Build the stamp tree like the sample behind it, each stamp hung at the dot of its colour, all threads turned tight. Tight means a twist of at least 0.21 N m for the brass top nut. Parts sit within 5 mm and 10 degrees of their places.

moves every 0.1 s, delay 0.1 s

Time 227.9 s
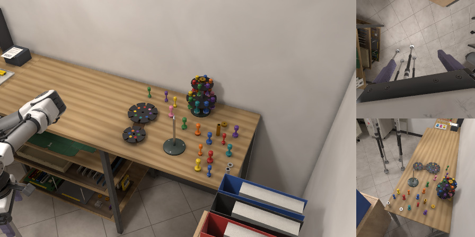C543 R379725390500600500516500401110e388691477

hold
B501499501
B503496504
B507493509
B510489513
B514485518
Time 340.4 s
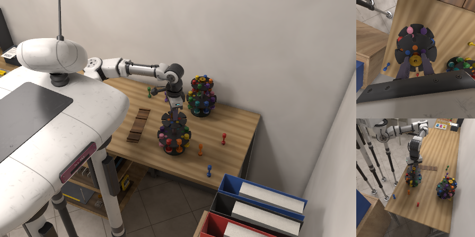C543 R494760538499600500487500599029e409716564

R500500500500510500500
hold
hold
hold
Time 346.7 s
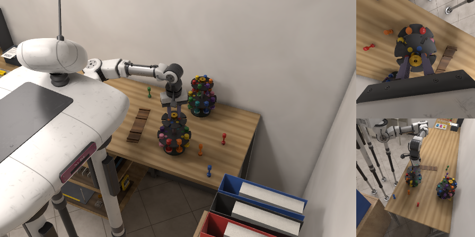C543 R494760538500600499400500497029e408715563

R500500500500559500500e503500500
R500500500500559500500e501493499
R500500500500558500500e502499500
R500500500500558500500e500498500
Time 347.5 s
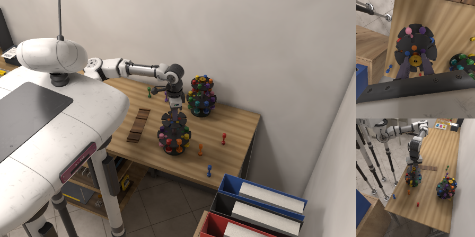C543 R494760538499600500493500600029e409716564

R500500500500510500500
hold
hold
R500500500500500500500
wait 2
R500500500500483500500
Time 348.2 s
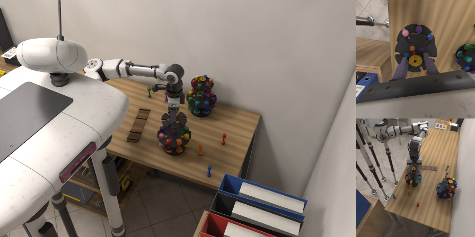C543 R494760538499600500502500600041e409716564

R500500500500466500500e499490498
R500500500500452500500
R500500500500446500500e496485497
R500500500500443500500
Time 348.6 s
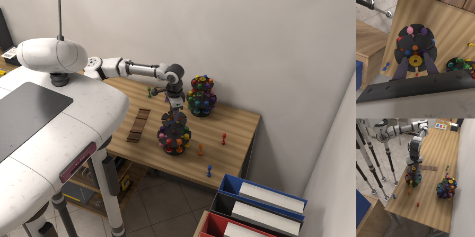C543 R494760538499600499453500588041e408712563

R500500500500442500500e495483496
R500500500500442500500
R501499500500442500500e497481495
R501500500500442500500
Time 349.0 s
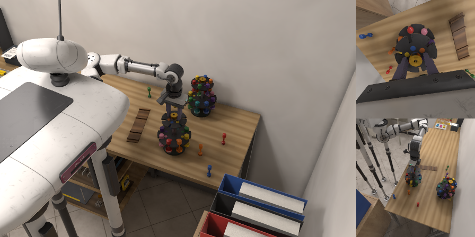C543 R494760538500600499407500536041e407707562

R500500500500442500500e497479493
R500500500500442500500
R500500500500442500500e499495498
R500500500500442500500
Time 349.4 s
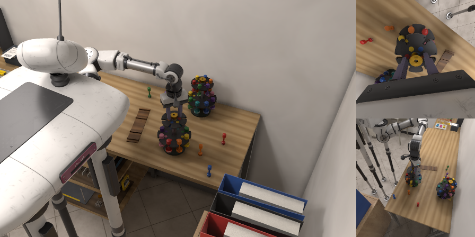C543 R494760538501600499411500455041e406699559

R500500500500442500500e499500500
R500500500500442500500e500499500
R500500500500442500500e500499500
R500500500500442500500e501502501
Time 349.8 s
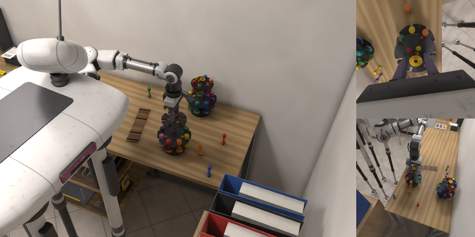C543 R494760538502600500472500404041e406699559

R500500500500442500500
R500500500500442500500e501503501
R500500501500442500500
R500500500500442500500e501502501
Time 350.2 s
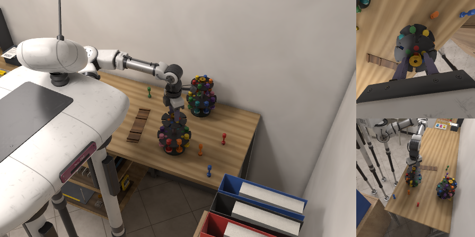C543 R494760538501600501552500415041e406699559

R500500500500443500500e501501501
R500500500500452500500
R500500501500463500479e500500500
R500500500500478500500
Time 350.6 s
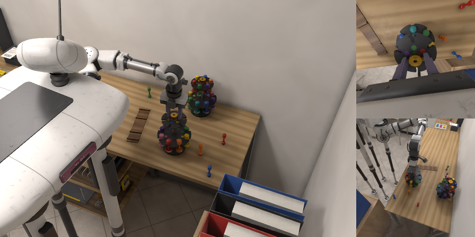C543 R494760539500600502598500482041e407698559

R500500500500490500500
R500500500500497500500
hold
hold
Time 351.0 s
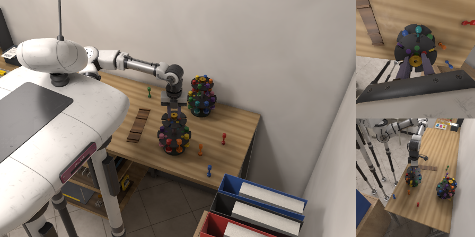C543 R494760539500600502600500497029e407699559

hold
hold
R500500499500517499500
R501500499499534500500
R501500499499546500500e501516505
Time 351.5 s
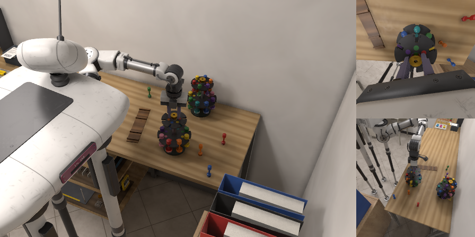C543 R494760539500600502597500474029e407701560

R500500499499551500500
R500500499500554500500
R500500499500555500500e501519505
R500500499500555500500
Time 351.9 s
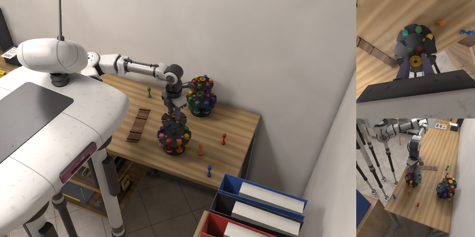C543 R494760539501600501554500416029e407709562

R500500500500554500500e501514503
R500500500499554500500
R500500500499554500500e501516503
R500500500500554500500
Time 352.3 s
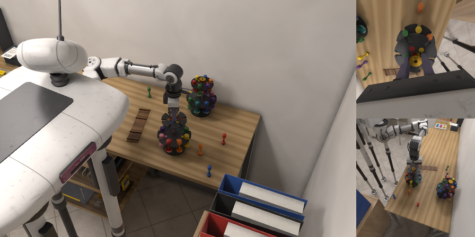C543 R494760538501600500479500402029e408715563

R500500500500554500500e502512502
R500500500500554500500e500495499
R500500500500554500500e499493499
R500500500500551500500
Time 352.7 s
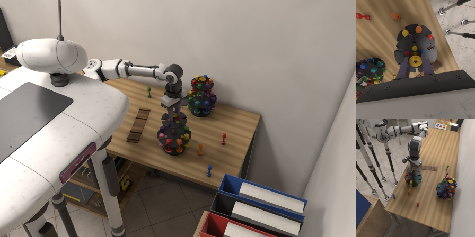C543 R494760538501600499417500444029e408716563

R500500501500547500500e502506501
R500500501500543500500e499493499
R500500501500538500500e499489498
R500500501500533500500
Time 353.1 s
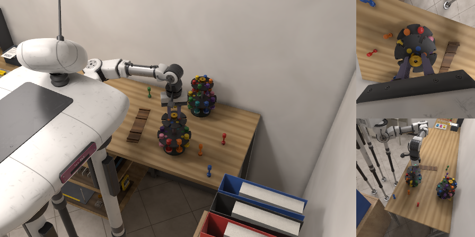C543 R494760538500600499400500503029e408715563

R500500501500528500500
R501500501500523500500
R501500501500518500500
R501500501500511500500e502499500
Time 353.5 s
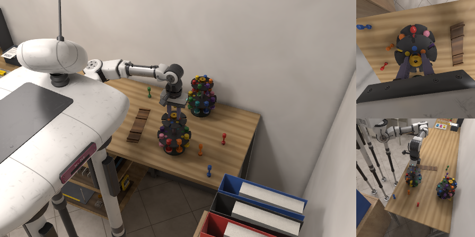C543 R494760538500600499407500535029e409718564

hold
hold
hold
R501500501500511500500
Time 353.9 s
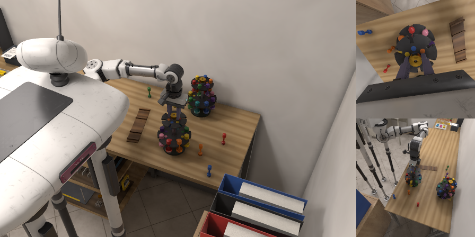C543 R494760538500600499408500539029e409717564

R501500501500520500500e500494499
R501500501500525500500e499487498
R501500501500524499500
R500500500500516499500
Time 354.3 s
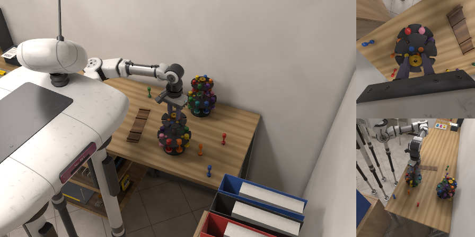C543 R494760539499600499421500561030e409715563

R500500499500507500500
hold
hold
R500500499500501500510
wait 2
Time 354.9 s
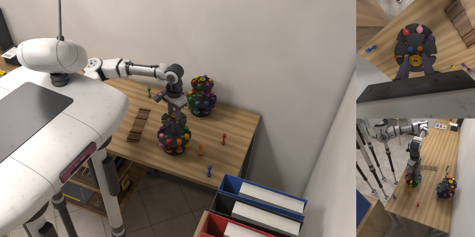C543 R494760539500600499427500568031e409715563

hold
hold
hold
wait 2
R502488501500497500500e501491499
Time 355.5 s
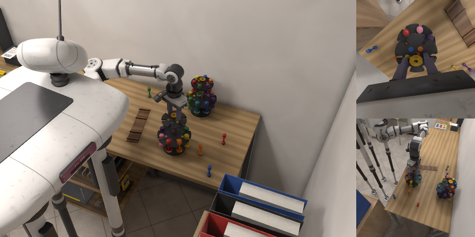C543 R494760538500600499427500569041e409715563

R506478501500493500493e506483498
R516478502500484500500e515480498
R525485502500474500500
R532494503500467500500
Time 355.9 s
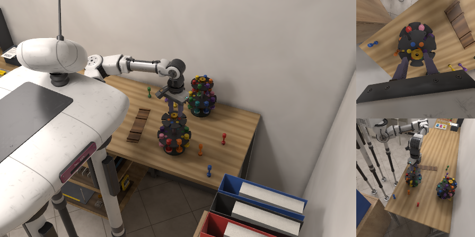C543 R498753539500600499417500556041e414708563

R535502503500464500500e531487497
R536511503500464500500
R536516503500463500500
R534520503501463500500
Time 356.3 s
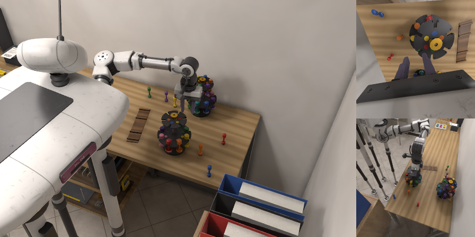C543 R513755540500600498400500509034e428706562

R533522503501463500500e528502497
R531523503501464499500e527502496
R531522503500463499500e527502495
R531523503500463500500e526506495
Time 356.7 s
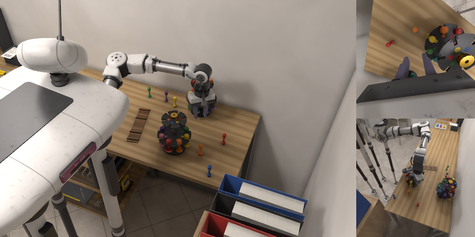C543 R526764541500600499410500457034e439707560

R531523503500463500500e528507494
R530524503501464500500e529509493
R531524503501464500500e527509492
R531525503501463500500e528512491
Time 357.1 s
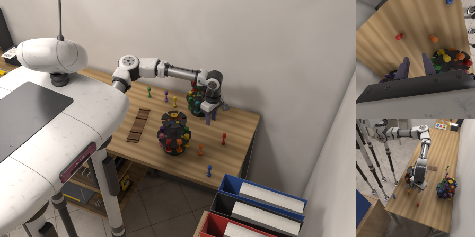C543 R539774543500600499443500417034e452710557

R531524503500463500500e528513490
R528524502500465500500e527512489
R525521502501469500500e523510489
R516513501501481499500
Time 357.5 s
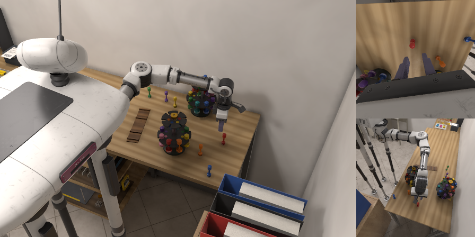C543 R551784544500600500491500400034e463715553

R506505501500492499500
hold
R500499500500500500500
hold
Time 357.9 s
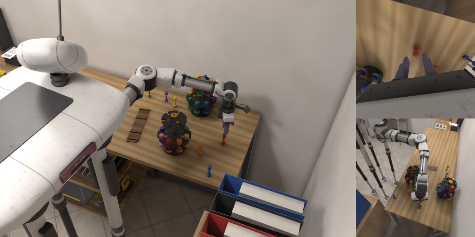C543 R554786544501600500504500400034e465716552

R500501499
R499510500500501500500
R499520500
R500523500
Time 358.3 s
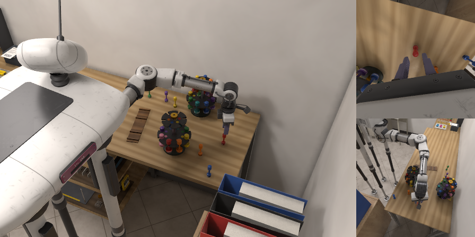C543 R554789544500600500503500400034e465718552

R501519499500500500474
R500511500
R500506500e502499499
Re499498500
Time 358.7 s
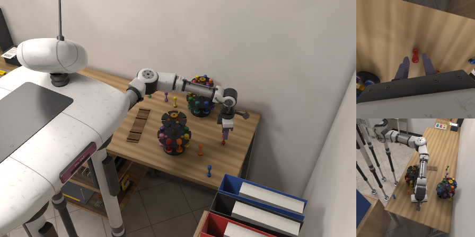C543 R554795544500600500503500400034e465721552

hold
hold
hold
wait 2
R494487499
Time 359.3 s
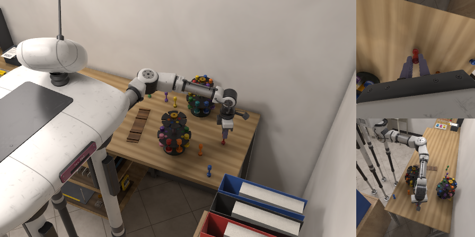C543 R554796544501600500503500400017e465721552

R487472499
R474461498500498500500e473473510
R461460497500497500500e462470513
R453460497500497500500e455470513
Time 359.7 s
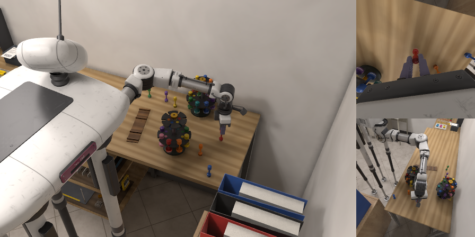C543 R547784543501600500504500400017e455712556

R450461497500497501500e453471510
R448463496499497501500e451473507
R448465496499496501500e450475504
R453469496e455485503
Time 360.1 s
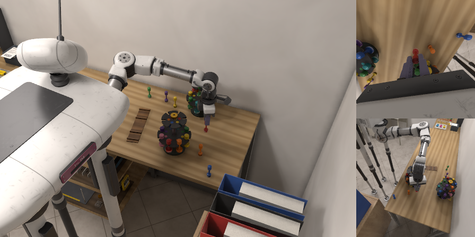C543 R526768542501600501509500400017e435700559

R461474497500497501500e463500505
R477485498e478508505
R491495500e492505502
Re500501500
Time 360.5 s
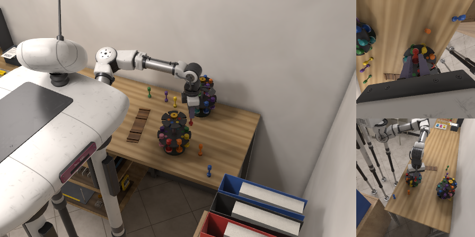C543 R513759541501600501512500401017e425701561

hold
R499500500
R493501499
R486502498
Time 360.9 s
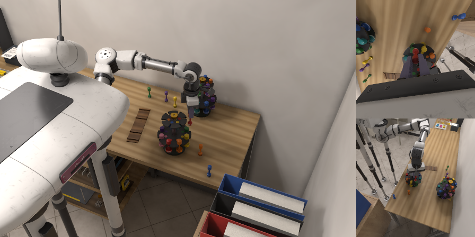C543 R512760541500600500512500401017e424701561

R483502498
R485502499
R490503499
R495503499499500500517
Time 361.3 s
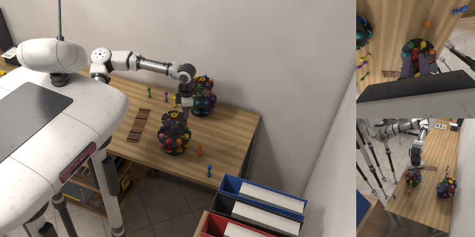C543 R506760540501600501512500401017e418702561

R498503499
R500503500
hold
hold
